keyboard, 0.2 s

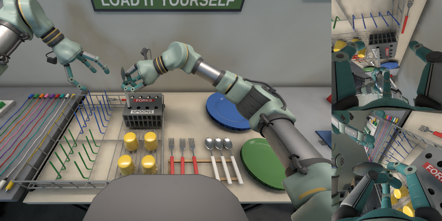R -161 321 452, -88 47 0, 47 88 0, 13, tips 0 24 108, 9 4 144, -9 3 144. L -286 309 489, 43 90 8, -41 11 90, 109, tips 0 63 147, 54 -31 147, -54 -31 147. Base. Head 0 46. Camera 1317, 0 72 69, 100 0 0

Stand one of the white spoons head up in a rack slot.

R> f4 x13
